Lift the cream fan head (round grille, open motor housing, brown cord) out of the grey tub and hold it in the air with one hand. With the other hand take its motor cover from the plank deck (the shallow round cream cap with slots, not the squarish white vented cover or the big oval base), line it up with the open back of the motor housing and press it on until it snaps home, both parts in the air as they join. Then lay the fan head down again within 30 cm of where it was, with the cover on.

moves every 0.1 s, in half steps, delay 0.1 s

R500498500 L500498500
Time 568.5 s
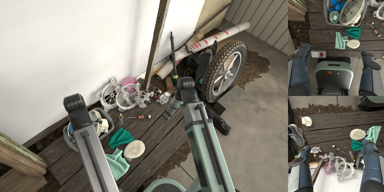C555 R562714374500600500427500431126t500425646i512574647m488574647e566657349 L453700335500600500573500569126t500575645i512426647m488426647e464644313

R500502500 L500502500
R500514500e500516500 L500514500e500516500
R500530500e500532500 L500530500e500532500
R498546500e500548500 L500546500e500548500
R498556500e500558500 L500558500e500558500
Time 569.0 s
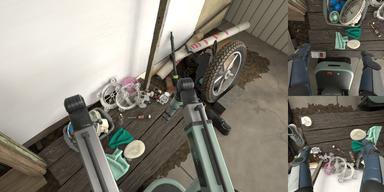C555 R562718374500600500427500431126t500425646i512574647m488574647e566662349 L453704335500600500573500569126t500575645i512426647m488426647e464649313

R498564500e500564498 L498566500e500566498
R500562500e500562498 L499562498e500562498
R500558498e500558498 L499556498e500558498
R500552498e500554498 L500552500e500554500
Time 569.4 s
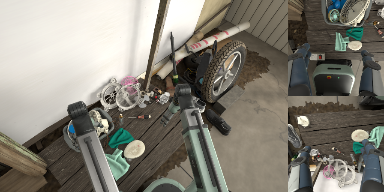C555 R562729374500600500427500431126t500425646i512574647m488574647e566673349 L453715335500600500573500569126t500575645i512426647m488426647e464660313

R500552500e500554500 L500552500e500554500
R500552500e500554500 L500554500e500554500
R500548500e500550500 L500550500e500550500
R500538500e500542500 L500538500e500540500
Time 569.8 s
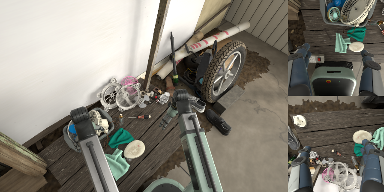C555 R562739374500600500427500431126t500425646i512574647m488574647e566682349 L453725335500600500573500569126t500575645i512426647m488426647e464670313

R500522500e500526500 L500522500e500526500
hold
hold
hold
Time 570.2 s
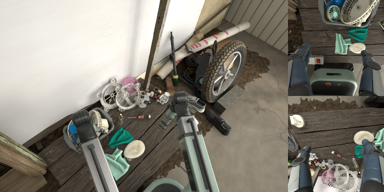C555 R562743374500600500427500431126t500425646i512574647m488574647e566686349 L453729335500600500573500569126t500575645i512426647m488426647e464673313

hold
hold
L500498500500518500500t500498500i500503500m500503500
L500498500500538500500t500488500i500512500m500512500
L500498500500570500500t500488500i500512500m500512500
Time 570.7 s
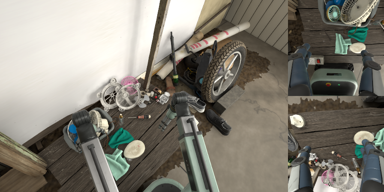C555 R562743374500600500427500431126t500425646i512574647m488574647e566686349 L453729335500600500577500564126t500573646i512428647m488428647e464673313

L500500500500592500500t500490500i500511500m500511500
L500500498500608500500t500493500i500511500m500511500
L500500498500612500500t500494500i500511500m500511500
L500498500500614500500t500494500i500511500m500511500
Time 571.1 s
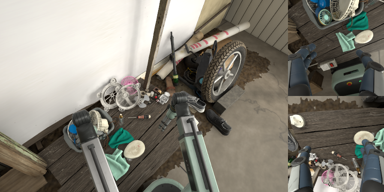C555 R562743374500600500427500431126t500425646i512574647m488574647e566686349 L453729335500600500599500513098t500560646i512444647m488444647e464673313

L498498500500614500500t500494500i500511500m500511500
L498498500500614500500t500493500i500511500m500511500
L500498500500612500500t500492500i500511500m500511500
L500498500500612500500t500491500i500511500m500511500
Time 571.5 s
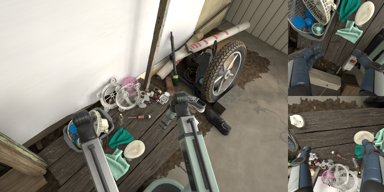C555 R562743374500600500427500431126t500425646i512574647m488574647e566686349 L453729335499600500583501445077t500552646i512457647m488457647e464673313

L500498500500612500500t500491500i500505500m500505500
L500500500500602500500t500491500i500505500m500505500
L500500500500588500500t500491500
L501500504500562500500t500498499i500503499m500503499
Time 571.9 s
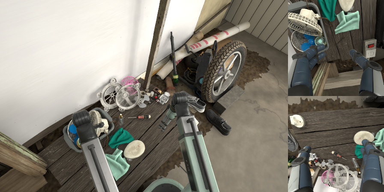C555 R562743374500600500427500431126t500425646i512574647m488574647e566686349 L453729335499600501532501405059t500541646i512465647m488465647e464673313

L502502511501540502500t500485497i500513497m500513497
L503504521505532505500t500494499i500504499m500504499
L503508530506534508500t500483496i500510498m500510498
L504508536508538508500t500503501i500493501m500493501
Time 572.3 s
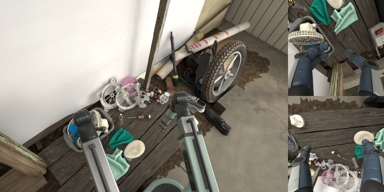C555 R562743374500600500427500431126t500425646i512574647m488574647e566686349 L453730337498600502504502400040t500530644i512473645m488473645e466674314

L506510538508540508500
L506508538510542509500
L506510538508542508500t500504501i500497501m500497501
L506512538508542510500
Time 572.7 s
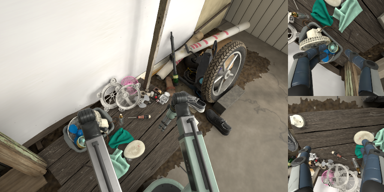C555 R562743374500600500427500431126t500425646i512574647m488574647e566686349 L454731344494599509478507403048t500533645i512467646m488467646e468676317

L506514538508542510500
L506514538507542512500
L506514538507542512500
L506514538507542512500
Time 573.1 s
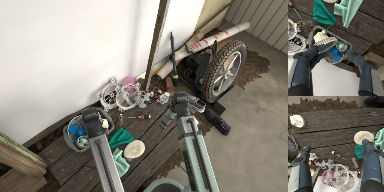C555 R562743374500600500427500431126t500425646i512574647m488574647e566686349 L455734352490598515453509412050t500534646i512467647m488467647e471679320

L506516538507542512500
L506518538507542514500
L506520538507542514500
L506522538507542516500
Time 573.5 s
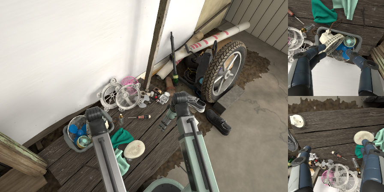C555 R562743374500600500427500431126t500425646i512574647m488574647e566686349 L456737359487597522431507428050t500534646i512467647m488467647e473682323

L506526538507542516500
L506530536504540517500
L506530536504540517500
L506528536505540515500
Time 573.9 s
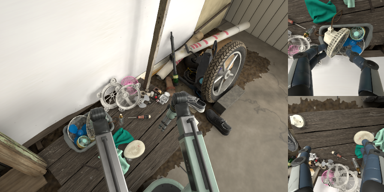C555 R562743374500600500427500431126t500425646i512574647m488574647e566686349 L457742366484595528414501448050t500534646i512467647m488467647e475688326

L504528536505538515500
L503524530505532513500
L501516521504522509500
L502508511503512505500
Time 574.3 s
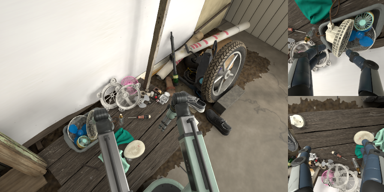C555 R562743374500600500427500431126t500425646i512574647m488574647e566686349 L458747372483592535405494469050t500534646i512467647m488467647e476693328

hold
hold
hold
hold
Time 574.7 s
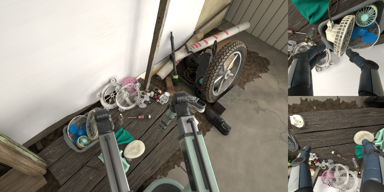C555 R562743374500600500427500431126t500425646i512574647m488574647e566686349 L458748373483592536404493472050t500534646i512467647m488467647e477694328

hold
hold
L498496500
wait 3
L497512505t500495500i500505500m500505500
L493528513500500502500
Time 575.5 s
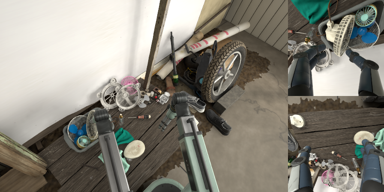C555 R562743374500600500427500431126t500425646i512574647m488574647e566686349 L458748373483592536404493472050t500534646i512467647m488467647e476694328

L488550524t500495500i500505500m500505500
L487564530500498502500t500491498i500507499m500507499
L486572534500498502500t500498500i500501500m500501500
L487568532i500501500m500501500
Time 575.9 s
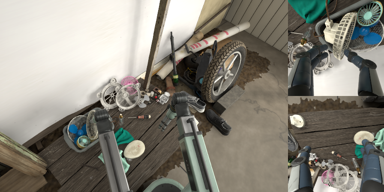C555 R562743374500600500427500431126t500425646i512574647m488574647e566686349 L456757377481592535405492471035t500526645i512474646m488474646e475703333

L488556526i500499500m500499500
L492544519
L493530511
L494520507
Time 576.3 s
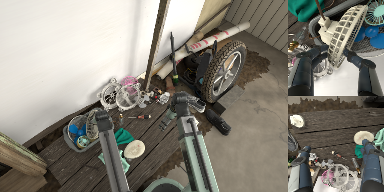C555 R562743374500600500427500431126t500425646i512574647m488574647e566686349 L454767382481592535405491471037t500527646i512474646m488473646e473710337

L497510503
hold
hold
L500498500
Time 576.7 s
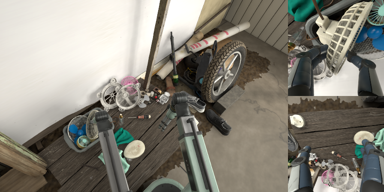C555 R562743374500600500427500431126t500425646i512574647m488574647e566686349 L453770383481592535405491471037t500527646i512473646m488473646e473712338

hold
Lt500495500i500505500m500505500
hold
Lt500494500
Lt500495500i500505500m500505500
Lt500495500i500505500m500505500
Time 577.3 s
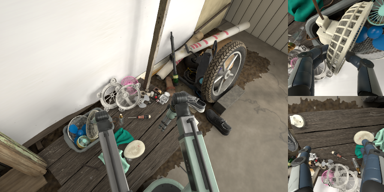C555 R562743374500600500427500431126t500425646i512574647m488574647e566686349 L453770383481592535405491471027t500522646i512478646m488478646e473712338

Lt500495500i500505500m500501500
Lt500495500i500505500m500499500
Lt500495500i500505500
Lt500495500i500502500
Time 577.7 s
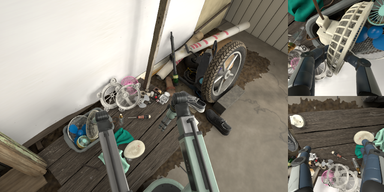C555 R562743374500600500427500431126t500425646i512574647m488574647e566686349 L454770383481592535405491471018t500516646i512483647m488478647e473712338

Lt500495500i500499500
Lt500495500i500499500
Lt500495500
Li500501500m500501500
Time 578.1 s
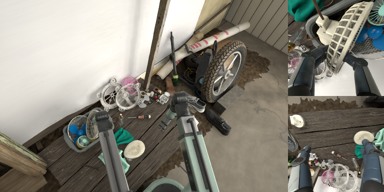C555 R562743374500600500427500431126t500425646i512574647m488574647e566686349 L453770383481592535405491471012t500510646i512483647m488478647e473712338

Lt500492496i500508497m500508498
Lt500482489i500518493m500518494
Lt500473480i500526487m500526488
Lt500476481i500525487m500524488
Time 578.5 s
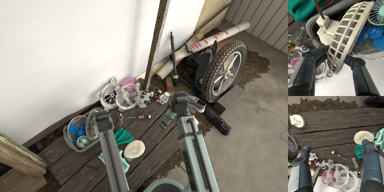C555 R562743374500600500427500431126t500425646i512574647m488574647e566686349 L454770383481592535405491471000t500501642i512488645m488484645e473712338

Lt500476482i500525487m500525488
Lt500478485i500523489m500523490
Lt500483490i500519492m500518493
Lt500485491i500517493m500516494
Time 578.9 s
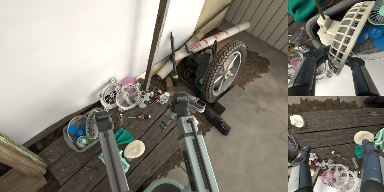C555 R562743374500600500427500431126t500425646i512574647m488574647e566686349 L454770383481592535405491471000t500500641i512489645m488485645e473712338

Lt500482488i500520491m500519492
Lt500478485i500523488m500522490
Lt500476482i500525486m500525488
hold
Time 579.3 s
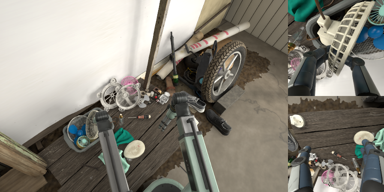C555 R562743374500600500427500431126t500425646i512574647m488574647e566686349 L454770383481592535405491471000t500500641i512489645m488485645e473712338

hold
hold
hold
hold
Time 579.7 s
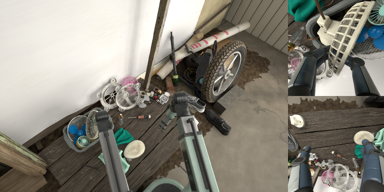C555 R562743374500600500427500431126t500425646i512574647m488574647e566686349 L454770383481592535405491471000t500500641i512489645m488485645e473712338

hold
hold
hold
hold
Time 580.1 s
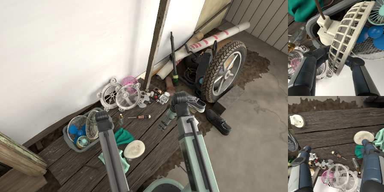C555 R562743374500600500427500431126t500425646i512574647m488574647e566686349 L454770383481592535405491471000t500500641i512489645m488485645e473712338

hold
hold
hold
hold
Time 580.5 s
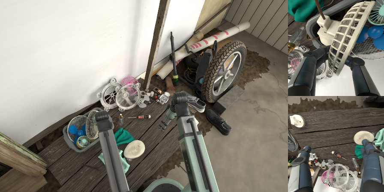C555 R562743374500600500427500431126t500425646i512574647m488574647e566686349 L454770383481592535405491471000t500500641i512489645m488485645e473712338

Rt500503500i500497500m500497500 L498492500
Rt500512500i500488500m500488500 L498484500
L500472500t500477483i500526486
Rt500510499i500490499m500490499 L502460500
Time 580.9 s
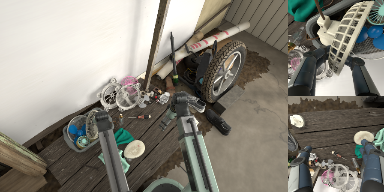C555 R562743374500600500427500431116t500433646i512565647m488565647e566686349 L453769383481592535405491471000t500500641i512488645m488486645e473711338

Rt500507499i500490499m500490499 L502442500
Rt500506500i500489500m500489500 L500422498
R494496499498502501500t500506500i500488500m500488500 L500406498m500522489
R488494497495506505500t500506500i500487500m500487500 L500396498
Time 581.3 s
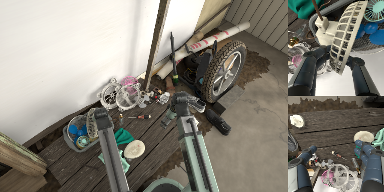C555 R562743374500600500427500431094t500442646i512553647m488553647e566686350 L453759383481592536405491471000t500500642i512488646m488486645e473701337

R478492497489510512500t500508500i500488500m500488500 L500388498
R470490495486516515500t500508500i500495500m500495500 L501382496
R462488495481520520500t500509500i500496500m500496500 L505386487502496499500
R454486494478522524500t500509500 L509392478505494497500
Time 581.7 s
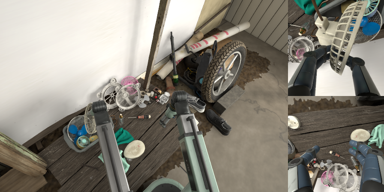C555 R557742373493600493423490437073t500451646i512541647m488541647e566685353 L454740382481592536405492471000t500500642i512488646m488486645e473684337

R452486495475524527500t500501500i500496500m500496500 L515400460508490494500
R450486493475526527500t500514499i500486499m500486499 L519408445508486492500
R450488493474526525500t500505500i500496500m500496500 L524418430511484488500
R450488493472524524500t500502500i500503500m500503500 L529426418513480487500
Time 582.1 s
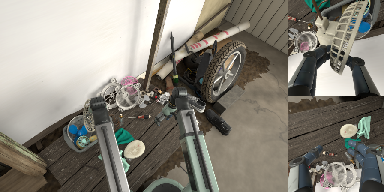C555 R548740372475595481417469453054t500462645i512533646m488533646e567686359 L456723375482591539407497464000t500500642i512488646m488486645e475671326

R450490493470522524500 L532432413516478485500
R450490493470522522500 L532438413516478483500
R450492493468522521500 L528446422519478482500
R450494493467522519500 L525456434519476482500
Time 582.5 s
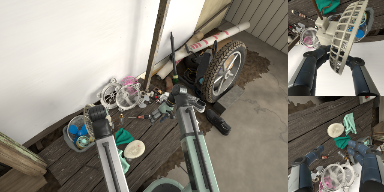C555 R539738370459586469418451472061t500461646i512538646m488538646e567689365 L462712360485588546413510453000t500500642i512488646m488486645e480665308

R450494495467520519500 L522466448519474480500
R448494492467520519500 L520476459519474478500
R448494492467520519500 L517486471520474476500
R450496493465520519500 L514492476522474474500
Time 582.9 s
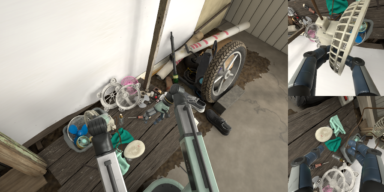C555 R529737369445573459422438494061t500460645i512539646m488539646e566695369 L466707351488583554423527442000t500500642i512489646m488486645e482664295

R450498493463520518500 L513496480523474472500
R450498493463518518500 L512496482523474472500
R448498492461516516500 L514496483523474472500
R448500492461512516500 L514496483521476472500
